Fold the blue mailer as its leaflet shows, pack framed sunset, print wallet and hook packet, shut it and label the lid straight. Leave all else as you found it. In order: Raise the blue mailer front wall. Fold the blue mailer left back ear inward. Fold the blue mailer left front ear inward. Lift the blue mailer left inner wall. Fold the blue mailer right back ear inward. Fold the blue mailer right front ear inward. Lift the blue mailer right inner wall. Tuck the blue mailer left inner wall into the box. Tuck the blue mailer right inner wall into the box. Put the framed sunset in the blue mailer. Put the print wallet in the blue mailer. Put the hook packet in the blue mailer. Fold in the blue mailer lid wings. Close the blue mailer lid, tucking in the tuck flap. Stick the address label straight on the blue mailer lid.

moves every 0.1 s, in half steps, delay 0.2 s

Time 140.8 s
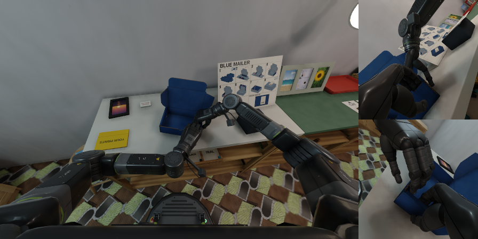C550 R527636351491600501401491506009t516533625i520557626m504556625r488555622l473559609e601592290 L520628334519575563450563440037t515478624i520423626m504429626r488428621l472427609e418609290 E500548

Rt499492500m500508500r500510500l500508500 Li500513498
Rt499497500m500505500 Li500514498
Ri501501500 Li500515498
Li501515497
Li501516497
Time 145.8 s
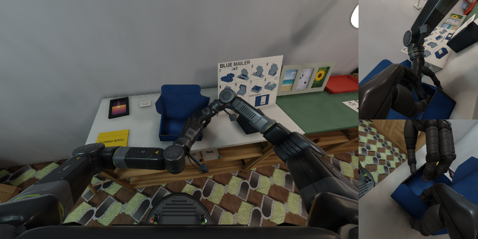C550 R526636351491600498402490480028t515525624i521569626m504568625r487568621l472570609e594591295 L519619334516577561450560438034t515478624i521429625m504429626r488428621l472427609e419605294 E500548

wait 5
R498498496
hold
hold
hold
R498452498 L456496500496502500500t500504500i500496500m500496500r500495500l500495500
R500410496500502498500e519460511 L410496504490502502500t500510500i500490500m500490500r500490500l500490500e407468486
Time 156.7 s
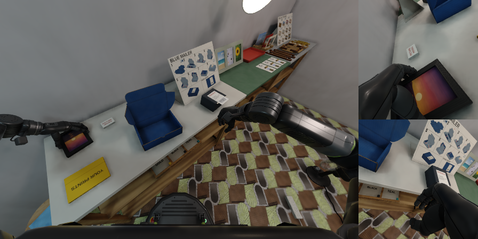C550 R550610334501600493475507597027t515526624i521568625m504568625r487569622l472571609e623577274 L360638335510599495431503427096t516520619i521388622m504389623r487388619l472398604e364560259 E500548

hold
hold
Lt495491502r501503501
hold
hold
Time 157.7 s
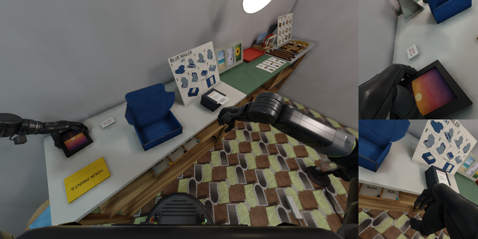C550 R550610334501600493475507597027t515526624i521568625m504568625r487569622l472571609e623577274 L360637335509599495432503427096t515520619i521389622m504389623r488389619l472398604e364560258 E500548

Lt497492502i500515505m501508502r500505502
hold
L500488498
L500452500
L502412500
L502388500
L502394498
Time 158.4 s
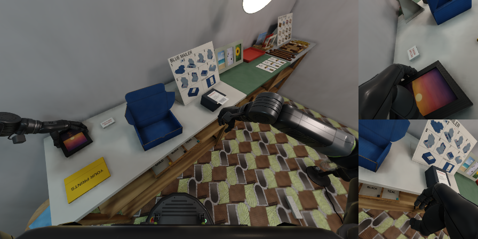C550 R550611334501600493475507597027t515526624i521568625m504568625r487569622l472571609e623577273 L360634335509599495432503427096t515521618i521390622m504390624r488390620l472398604e364559257 E500548

L502432498
L502472498
hold
hold
hold
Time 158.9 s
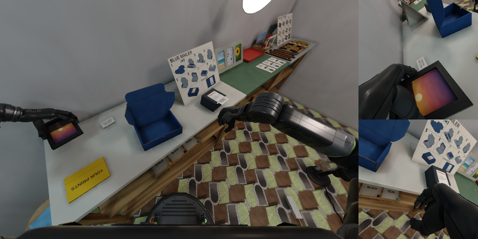C550 R550610334501600493475507597027t515526624i521568625m504568625r487569622l472571609e623577274 L360616336509599495432503427096t515521618i521390622m504390624r488389620l472398604e362554252 E500548

Lt498492502i499513504r500506502
hold
hold
L504498500
hold
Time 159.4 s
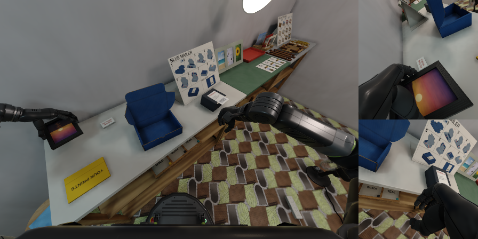C550 R550610334501600493475507597027t515526624i521568625m504568625r487569622l472571609e623577274 L360616335510599495432503427096t515522618i521390623m504390624r487390620l472398604e362554252 E500548

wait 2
B500500501
B498498508
B493494520
B488490535
B484487548
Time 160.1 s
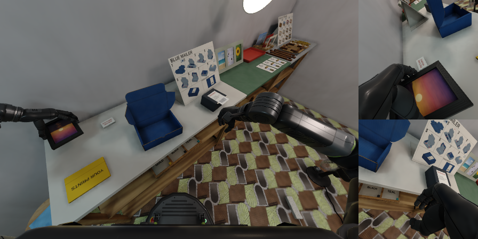C550 R550611334501600493475507597027t515526624i521568625m504568625r487569622l472571609e623577273 L361616335510599495432503427096t515522618i521390623m504390624r487390620l472398604e363554252 E500548

B482484558
B479481567
B477479573
B476478578
L502496498 B476478579
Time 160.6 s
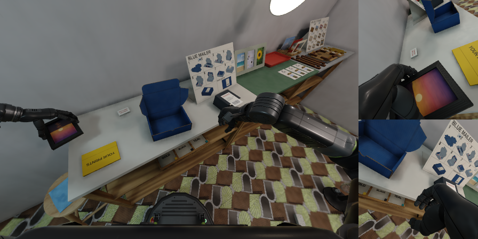C550 R551610334501600493475507597027t515526624i521568625m504568625r487569622l472571609e623576273 L361616336510599495432503427096t515522618i521390623m504390624r487390620l472398604e363554252 E500548

B476478577
B477479573
Lt499492502i499511504 B480482566
B483485556
B486488544
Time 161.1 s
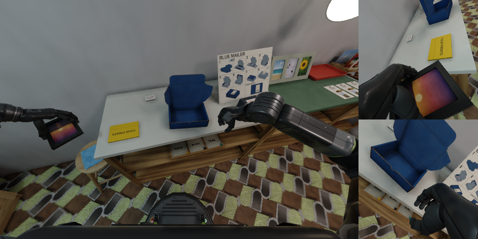C550 R550610334501600493475507597027t515526624i521568625m504568625r487569622l472571609e623577274 L361616336510599495432503427096t515522618i521390623m504390624r487390620l472398604e363554252 E500548

B489491532
Li499507502r501506502 B494495518
Lt499487504i500507502m499507502r501504501l500502501
Lt501488504i501502501m499502501r500500501l500497498
Lt501506499i501489497m499495500r500497499 B500500500
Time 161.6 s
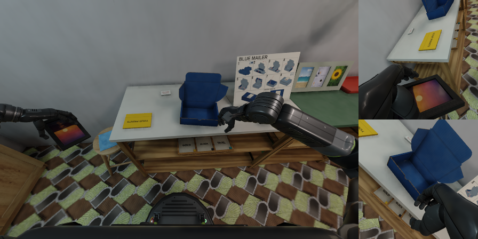C550 R550610334501600493475507597027t515526624i521568625m504568625r487569622l472571609e622577274 L360616336510599495432503427096t514515620i520401626m505396625r488394622l472398604e362554253 E500548

Lt500505500
Lt500504499i500494498m500498499
Lt500492502i500503501m500503500
Lt500486503i500506502m500505501
Li500504501
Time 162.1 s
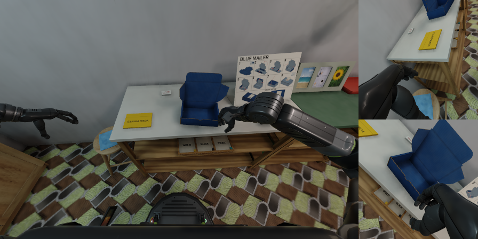C550 R550610334501600493475507597027t515526624i521568625m504568625r487569622l472571609e623577274 L361616336510599495432503427096t515514622i521396625m504393625r488392621l472395602e363554252 E500548

Lt500492501m500502500
Lt500496501
Lt500494502
hold
hold
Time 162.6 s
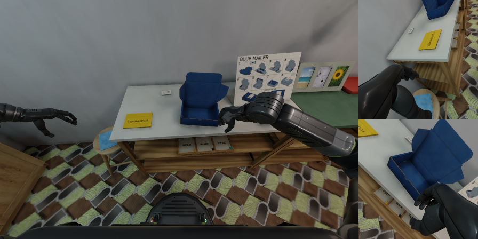C550 R550610334501600493475507597027t515526624i521568625m504568625r487569622l472571609e623577274 L361616336510599495432503427083t515499625i521403627m504398626r488392621l472395602e362554252 E500548

Lt500498501
hold
hold
hold
hold
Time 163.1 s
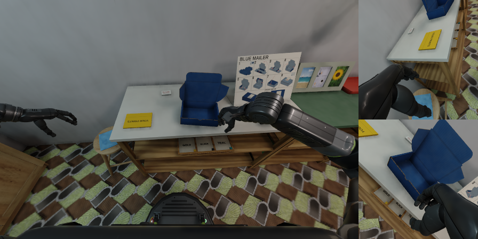C550 R550610334501600493475507597027t515526624i521568625m504568625r487569622l472571609e623577274 L361616336510599495432503427078t515494627i521403627m504398626r488392621l472395602e362554252 E500548

Lt500517497i500492498m500497500r500502501l500502501
Lt500520495i500490497m500494499r499500500l500499500
Lt500516496r500499500
Lr500499500
hold
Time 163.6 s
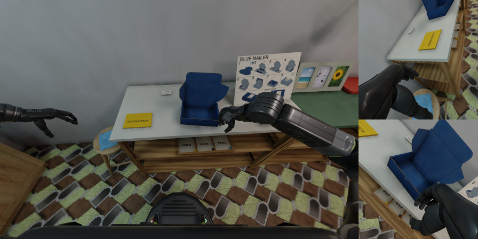C550 R550610334501600493475507597027t515526624i521568625m504568625r487569622l472571609e623577274 L361616336510599495432503427095t515506625i521396625m504395625r488393621l472396602e362554252 E500548

hold
E506501
E526505
E558512
E593520
E622527
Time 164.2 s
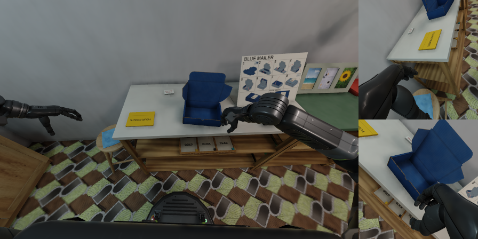C551 R555610331501600493480507598027t515526624i521568625m504568625r487569622l472571609e625576268 L366616342509599494428503431096t515513623i521393624m504393625r487392621l472394601e364554259 E503549

E638530
E639531
E625527
E597521
E560513
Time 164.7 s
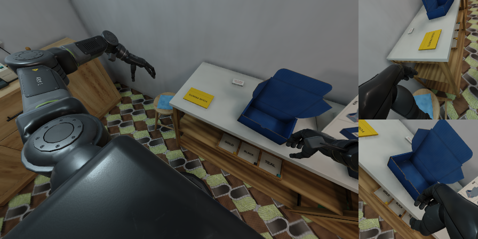C558 R602608281497600494541507591027t515526624i521568625m504568625r487569622l472571609e621574188 L456614402504599490401503487096t515513623i521393624m504393625r487392621l472394601e405552336 E539557

hold
hold
hold
hold
hold
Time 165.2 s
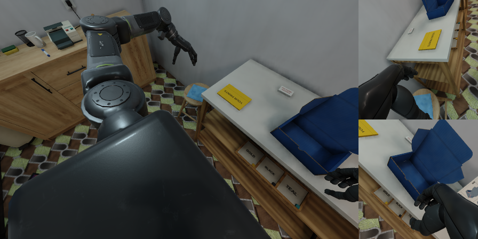C561 R611608252495600495564507576027t515526624i521568625m504568625r487569622l472571609e603574158 L503613408501599489401503514096t515513623i521393624m504393625r487392621l472394601e436551358 E555560

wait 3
Le500508498
hold
Le500516498
hold
Le498520496
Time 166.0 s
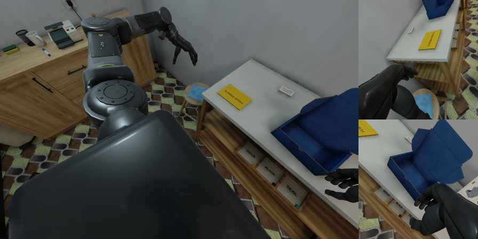C561 R611607252495600495564507576027t515526624i521568625m504568625r487569622l472571609e603574158 L503613408501599489401503514096t515513623i521393624m504393625r487392621l472394601e436552358 E555560

hold
Le500518500
hold
Le500520498
Le500524496
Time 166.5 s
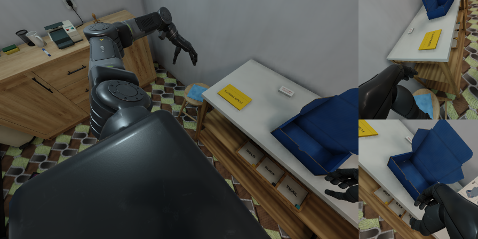C561 R611607252495600495564507576027t515526624i521568625m504568625r487569622l472571609e603573158 L503613408501599489401503514096t515513623i521393624m504393625r487392621l472394601e435556358 E555560

hold
Le502522498
Le502526496
Le504534496
Le506534496
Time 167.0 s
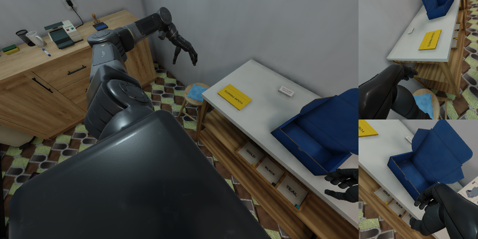C561 R611608252495600495564507576027t515526624i521568625m504568625r487569622l472571609e603574158 L503613408501599489401503514096t515513623i521393624m504393625r487392621l472394601e436560357 E555560

L500498498e508538494
Le512540493
Le516544493
Le520546493
L496500496500498500500t500497501i500503501m500502501r500503500l500502501e516548489
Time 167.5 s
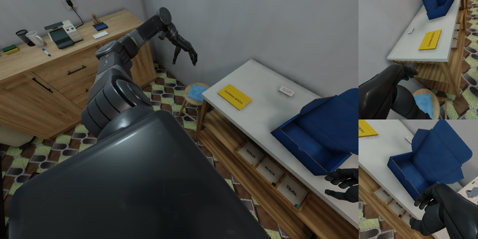C561 R611608252495600495564507576027t515526624i521568625m504568625r487569622l472571609e603574158 L503613408502599489401503514096t515513623i521393624m504393625r487392621l472394601e437569356 E555560

L470512491502492500500t500495502i500505502m500505501r500506500l500504502e487546479
L439528485502486500500l500503502e456550460
L415540480504480500500i500504501m500505500r500505500l500501501e437554445
L403544476504476500500t500498501i500501500m500499500e431554433
L395550475504474500500t500491502i500502500m500502500l500503502
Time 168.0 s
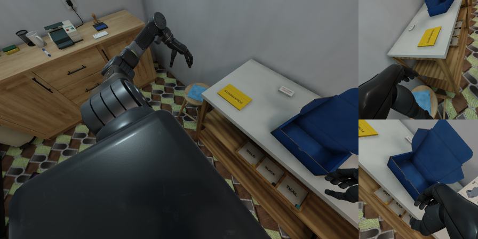C561 R611608252495600495564507576027t515526624i521568625m504568625r487569622l472571609e603574157 L496617406502599490400503508096t515509624i521399626m504397626r488398621l472397603e436581351 E555560

L395556477504472500500t500498500i501495499l500501500
L403566478504472500500t500498501i500496499m500501500l500502501
L411580478504470500500t500487502i500501500m500503500
L429594479504472500500t500473502i500511502m500507500
L449606482504472500500t501469500i500513502m500508500
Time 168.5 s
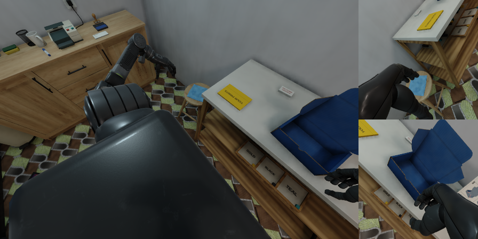C561 R611608252495600495564507576027t515526624i521568625m504568625r487569622l472571609e604574158 L472631400505600495401504486089t515504625i521401626m504399625r488400621l472399604e422594333 E555560

L467612485504472500500t500515497i500489497m500498500l500496498
L479618489504472500500i501484496l501500500
L488620491504474500500l500501501
L492622490504474500500i500492497
L492620490504474500500i500494498
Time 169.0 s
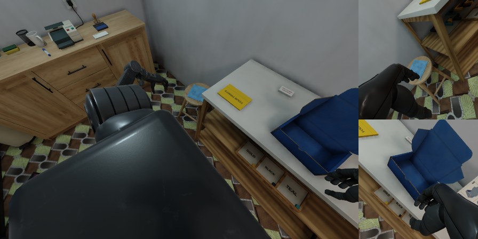C561 R611607252495600495564507576027t515526624i521568625m504568625r487569622l472571609e604574158 L462658396507600499407506463083t515501625i521405627m504401626r488400621l472399604e421606316 E555560

L492620490504474500500
L492618490506474500500
L492620490506474500500
L494600490504478500500
L498556494
